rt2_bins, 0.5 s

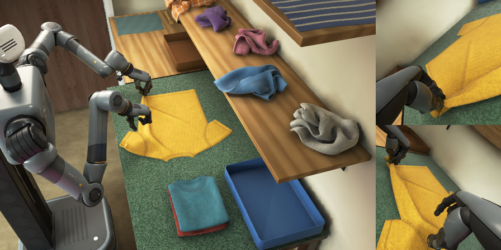R 460 -46 111, 3 1 -100, 95 30 3, 26, tips 17 17 124, 26 75 125, 6 44 75, -13 40 67. L 528 231 57, 2 -1 -100, -100 10 -2, 0, tips 14 -42 124, 24 -50 125, 6 -52 125, -13 -47 121. Base. Camera 345 -1099 1070, 21 70 -68, 95 -30 -2

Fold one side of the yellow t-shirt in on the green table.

0 101 134 113 128 131 139 197 127 129 128 127 126 128 128 128 127 128 128 128 128 128 128 128 128 128 255 128 128 128 128 128 128 128 128 128 128 128 128 128 128 128
